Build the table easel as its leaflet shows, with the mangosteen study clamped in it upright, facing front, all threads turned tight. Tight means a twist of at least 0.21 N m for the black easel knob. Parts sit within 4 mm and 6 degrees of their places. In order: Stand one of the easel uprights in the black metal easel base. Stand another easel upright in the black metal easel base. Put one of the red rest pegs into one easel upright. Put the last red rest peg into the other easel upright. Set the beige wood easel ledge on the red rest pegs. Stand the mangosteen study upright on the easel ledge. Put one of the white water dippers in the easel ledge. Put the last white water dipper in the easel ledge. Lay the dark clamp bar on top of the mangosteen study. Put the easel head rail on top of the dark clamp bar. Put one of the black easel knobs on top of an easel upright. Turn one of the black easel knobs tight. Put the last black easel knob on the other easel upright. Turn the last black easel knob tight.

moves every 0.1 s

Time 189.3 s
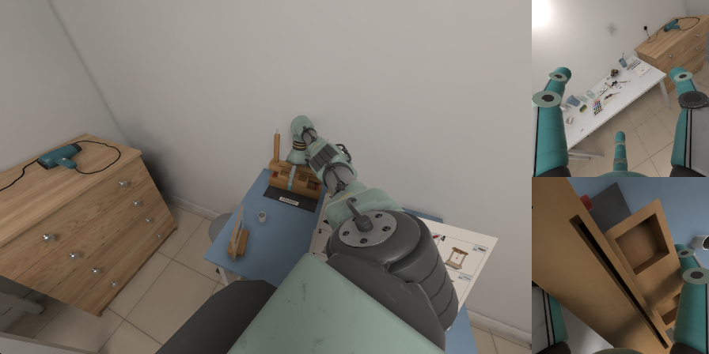C543 R533654414496598478401493489142t500417645i573542645m425545644e546586358 L367531150423530556560504580142t500582647i571459647m429459647e411479177 E452543

R501498500504500498500t500499501m499502500
R501499500505499499500t500503502i492496505m502500502
R501500500505499498500t500504501i490495505m505498502
R501500500505499498500t500504501i488494506m506497503
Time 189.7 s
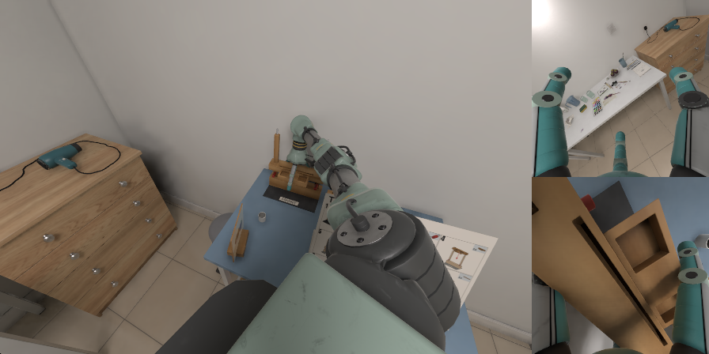C543 R533653415497598482401495489142t500417646i579545643m421546644e549588357 L367531150423530556560504580142t500582647i571459647m429459647e411479177 E452543

R501501500506500497500t500503501i485492507m508497503
R501501500506500498500i485492507m506498502
R500501500506500498500i485492507m506499502
Ri484491507
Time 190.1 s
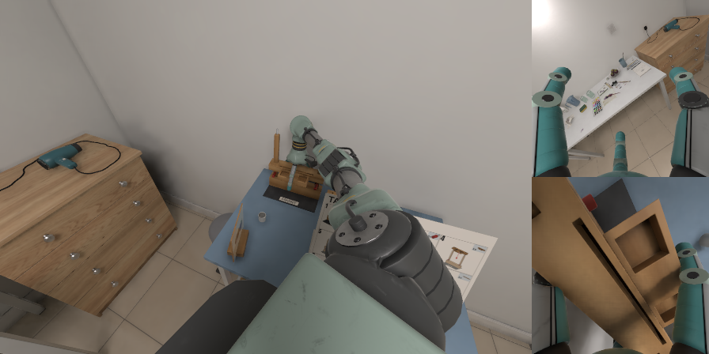C543 R533652416498599486401497489142t500419647i576544645m428541647e552589356 L367531151423530556560504580142t500582647i571459647m429459647e411479178 E452543

Ri483491507m504500501
Ri483490507
Rt500500501i483491506
Ri483491506
R501503499m501502500
Rt500501500i484491506
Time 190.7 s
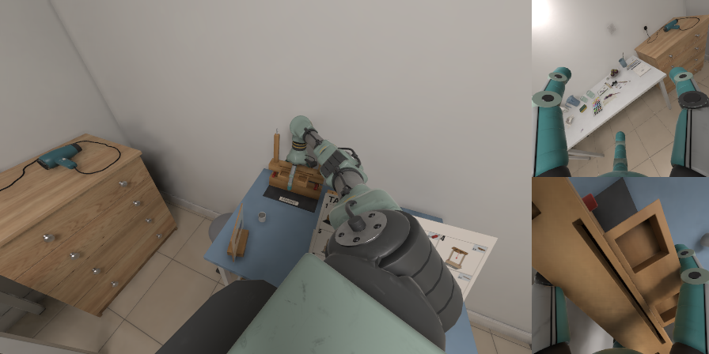C543 R533652416499599487401497489142t500417647i571542646m430540647e553589356 L367531151423530556560504580142t500582647i571459647m429459647e411479178 E452543

hold
Rt500502500
hold
Ri485491506m501502500
R500502499500500499500
R500501498499500500500m501503500
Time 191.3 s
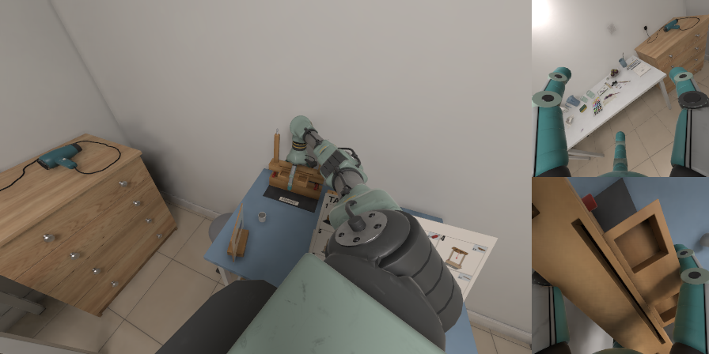C543 R533652415499599486401497489142t500419647i571541646m429540647e553589356 L367531151423530556560504580142t500582647i571459647m429459647e411479178 E452543

R500501498498499501500
R500501498498499501500i485492506
R500500499499500500500i486492506
R501499500m503502501
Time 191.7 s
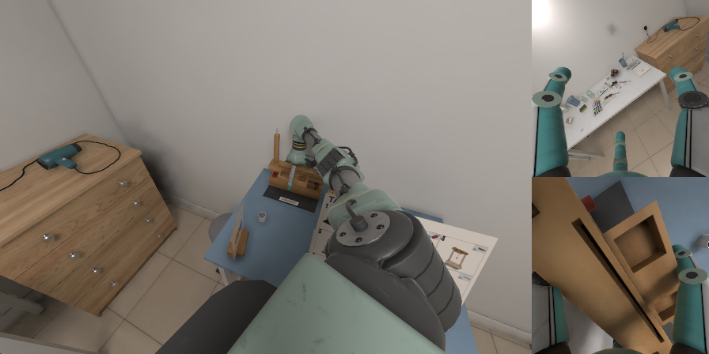C543 R533653415498599483401496489142t500418647i570540647m428541646e551588356 L367531151423530556560504580142t500582647i571459647m429459647e411479177 E452543

R501499501
R502499502i486493506m504502501
R502498502
R502498502
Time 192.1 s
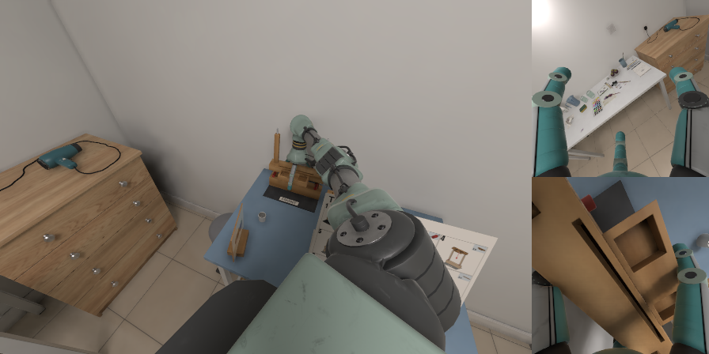C543 R533652416498599483401496489142t500418647i573542646m429541647e550588357 L367531151423530556560504580142t500582647i571459647m429459647e411479178 E452543

R502498503i484492506
Rt500500501
R502499502t500500501i483491506
Rt500500501
Rt500501500
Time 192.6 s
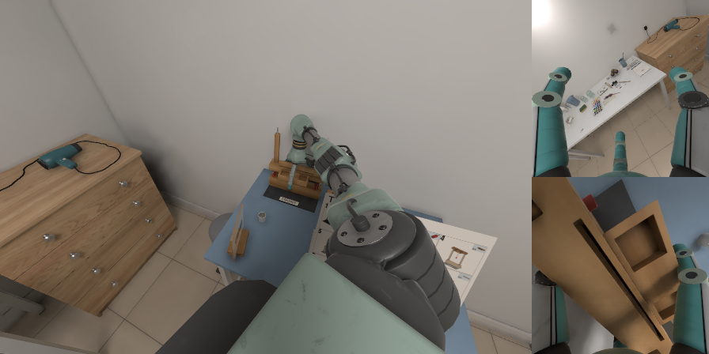C543 R533652416498599483401496489142t500417647i572541646m430542647e549587358 L367531151423530556560504580142t500582647i571459647m429459647e411479178 E452543

hold
Rt500502500
Ri483491506
Rm502501500
Rt500501500
Rm501501500
hold
R501500500501500500500
R501501499i484493505
R500502498502500501500m501501500
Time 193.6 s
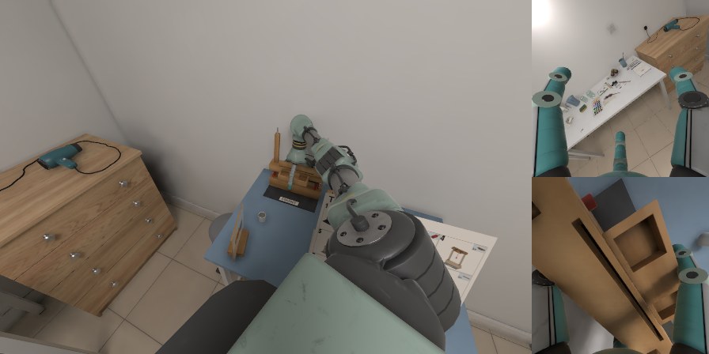C543 R533652416498599484401496489142t500419646i570540647m429541647e550588357 L367532151423530556560504580142t500582647i571459647m429459647e411479178 E452543

R500502498t500499500
R500504498i486494505
R500506499
R501507499501500500500i488495505
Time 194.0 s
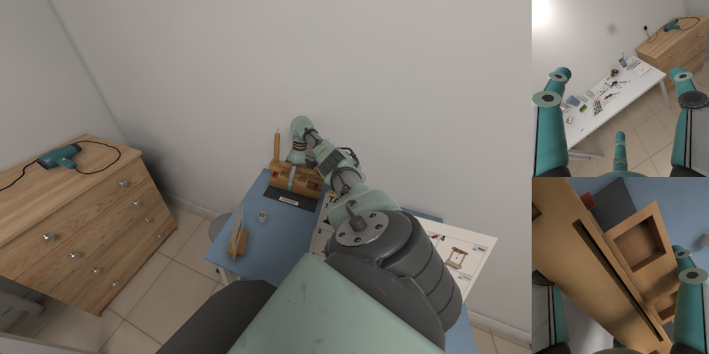C543 R533653416497599485401495489142t500417646i569540647m428541646e551589356 L367531151423530556560504580142t500582647i571459647m429459647e411479178 E452543

R501507499
R501506499m502502501
R501507499t500501501i487494505
R500507500t500502501
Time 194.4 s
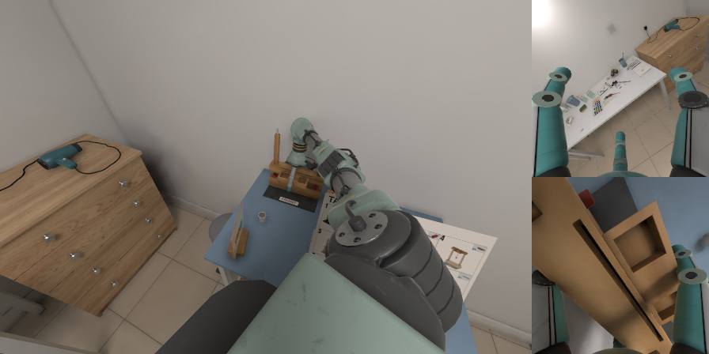C543 R533655416496599486401495489142t500417646i570541647m427542646e551590356 L367531151423530556560504580142t500582647i571459647m429459647e411479178 E452543

R501505500m504501502
Ri488494505m504500502
Ri488494505m505500502
hold
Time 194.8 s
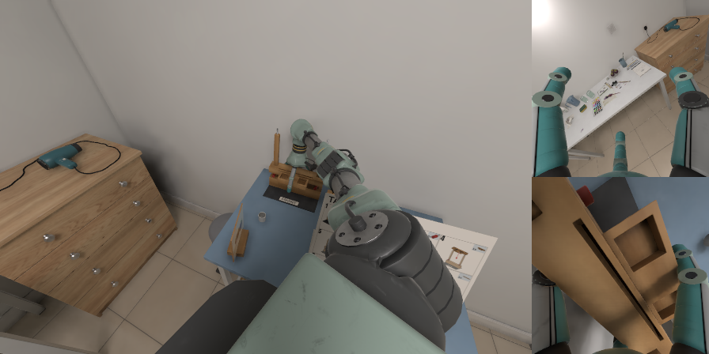C543 R533656416496599486401495489142t500418647i571541647m427542646e551590356 L367531151423530556560504580142t500582647i571459647m429459647e411479178 E452543

Ri487493505m506499502
hold
Ri487493504
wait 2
R501499499i489495504m503500501
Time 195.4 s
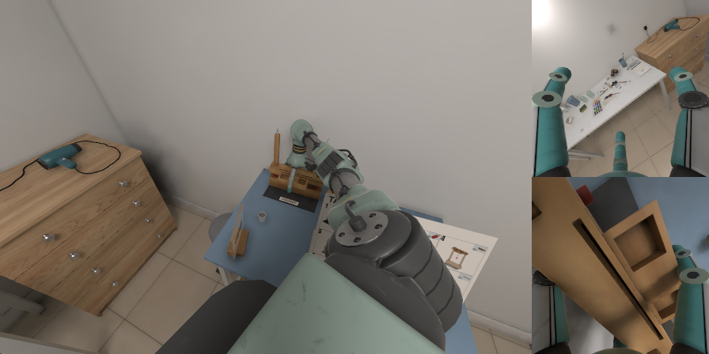C543 R533657415497599486401495489142t500418647i569540647m430541647e551590356 L367531151423530556560504580142t500582647i571459647m429459647e411479178 E452543

R500496499501500500500
R501493499i490496504
R501491500i491496504
R501487501502500500500m502500500
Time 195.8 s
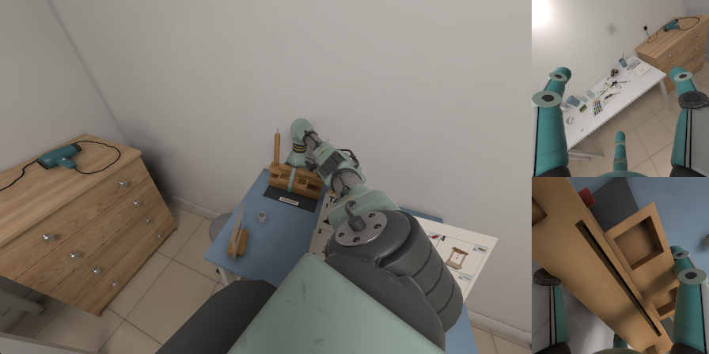C543 R533655415497599486401495489142t500419647i567540648m431540647e552590355 L367531150423530556560504580142t500582647i571459647m429459647e411479177 E452543

R501485501503500499500i493496503
R501480501504500499500t500499500i495497502
R502475501504500498500i499499501m498501500
R502469501504500498500i501500500m497501500
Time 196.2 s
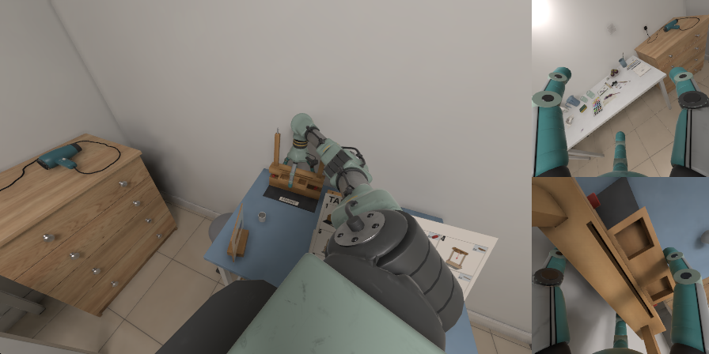C543 R533648417499600491401497489142t500418647i563537650m431541647e556589355 L367531150423530556560504580142t500582647i571459647m429459647e411479177 E452543

R501465501505500498500i503501499m497500499
R501464500504500498500i505502498
R500468499503500499500i506503497
R500477499502500499500
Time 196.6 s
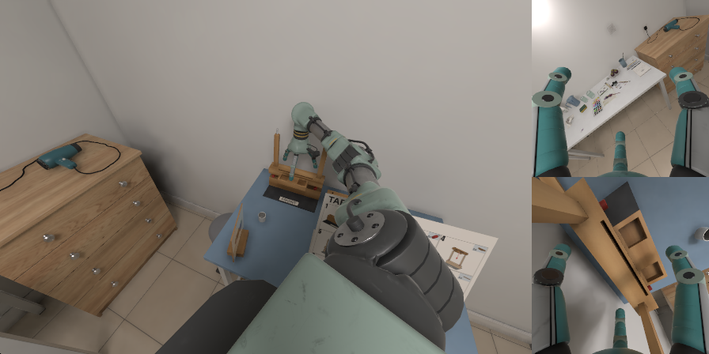C543 R533638417501600495401500489142t500417647i568540648m429541646e561585355 L367531150423530556560504580142t500582647i571459647m429459647e411479177 E452543

Ri504502498
Ri502501499
hold
hold
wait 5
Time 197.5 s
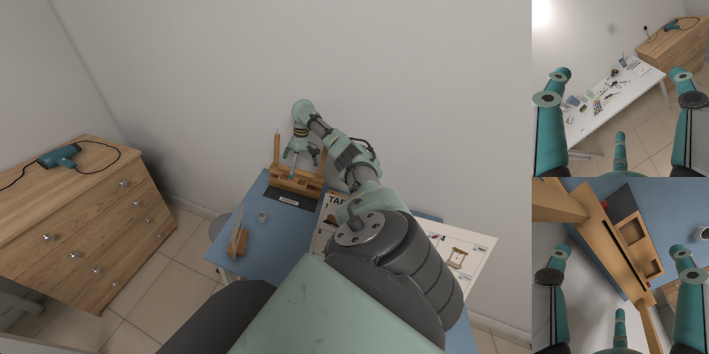C543 R533636417501600496401501489142t500418647i571541647m429541646e561583355 L367531150423530556560504580142t500582647i571459647m429459647e411479177 E452543

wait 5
R501492498501499500500t500505500i496498500m504498500
R500483497502498499500t500512500i490494500m511494500
R500468497503497498500i490494500m511494500
R500455495505495497500t500509500i491494500m510494500
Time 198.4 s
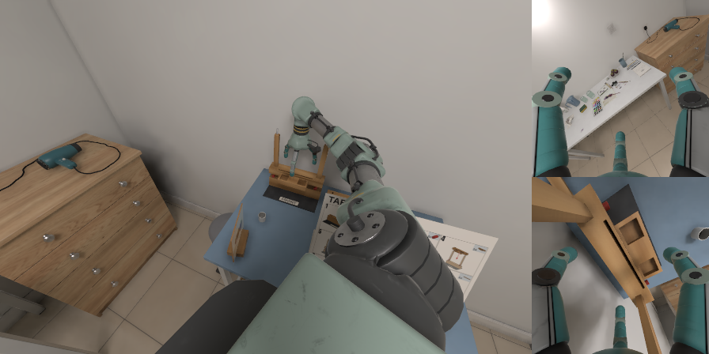C543 R533632417502600498401502487128t500428647i562536647m438535647e563582355 L367531150423530556560504580142t500582647i571459647m429459647e411479177 E452543

R500444491505494496500t500507500i491495500m510494500
R500440485505492495500t500506500i490495500m510494500
R500442476504490495500t500506500i490495500m510494500
R501448467503489496500t500506500i491494500m510494500
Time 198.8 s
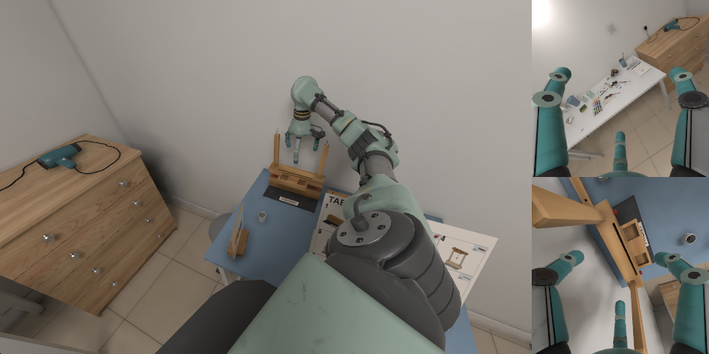C543 R533613413507600505403508479105t500436647i551530647m449529647e570572356 L367531150423530556560504580142t500582647i571459647m429459647e411479177 E452543

R503458456500488497500t500507500i491494500m510494500
R505467448498487498500t500508499i490494500m511494500
R505478441496486500500t500509499i490494500m511494500
R505486438495485503500t500509500i490494500m511494500
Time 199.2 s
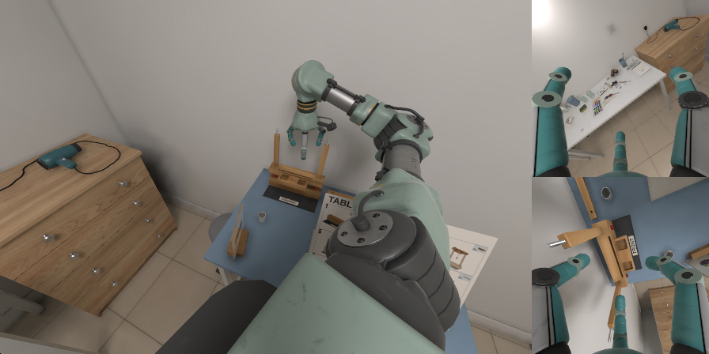C543 R534600398509599506407511464081t500445647i540523647m461522647e582560351 L367531150423530556560504580142t500582647i571459647m429459647e411479177 E452543

R504494438495484506500t500509500i489494500m511494500
R502498441495483508500t500510500i489494500m511494500
R498501448497483511500t500512500i489494500m511494500
R494502456498483514500t500512500i489494500m509495500
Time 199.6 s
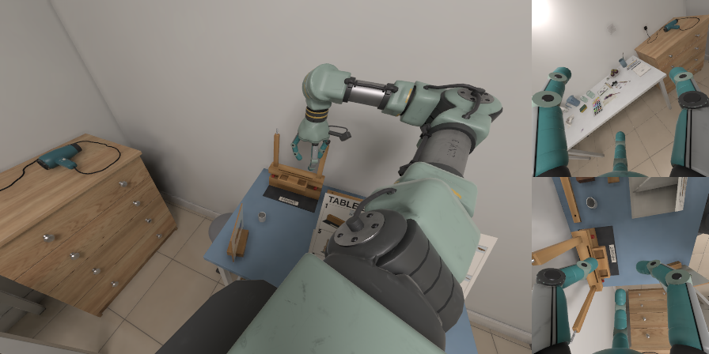C543 R535599378501600503415503447054t500457647i528516647m474515647e595542340 L367531151423530556560504580142t500582647i571459647m429459647e411479178 E452543

R489502467500484516500t500512500i495497500m505497500
R485502475501484516500t500512500i495497500m503498500
R480502483503484516500t500512500
R476502487504485516500t500502499i493496498m506497498e508508492
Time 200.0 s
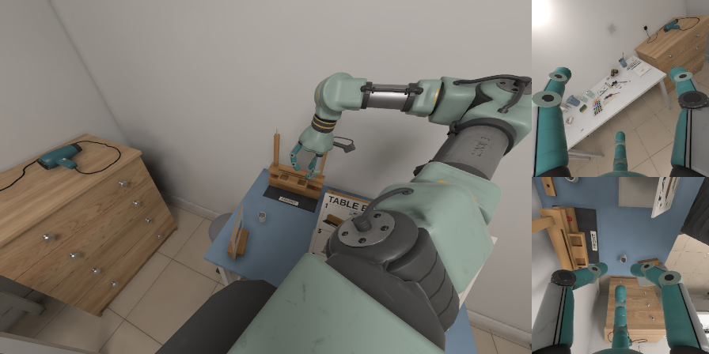C543 R530600368483599502428489432035t500472647i521512647m479512647e601537333 L367531151423530556560504580142t500582647i571459647m429459647e411479178 E452543

R469503491504485516500t500503500i499499500m501500500
R462504493504486515500t500503499i497498498m503498498
R455508494502486512500t500509498i493496497m507496497
R449512493500488508500t500501500i500501500m499500500
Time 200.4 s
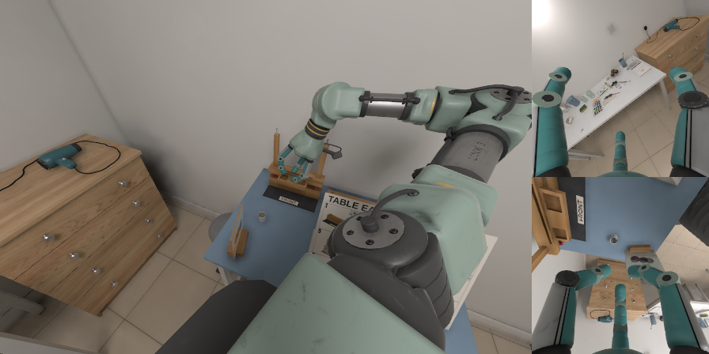C543 R517602366466594502443481420025t500477646i517510645m483510645e600541334 L367531151423530556560504580142t500582647i571459647m429459647e411479178 E452543

R446517489496490503500t500500501i503502502m497502502
R445521484493493499500i505503502
R447526480490495494500
R450529476487498491500
